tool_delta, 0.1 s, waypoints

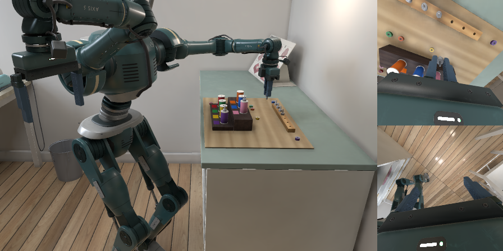R -284 229 621, 0 100 0, -59 0 -81, 110. L 348 424 1323, 1 100 0, 15 0 -99, 16. Base. Camera 568, 0 40 92, 100 0 0

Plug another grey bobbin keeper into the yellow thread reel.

L469493486500499500496 B500500500
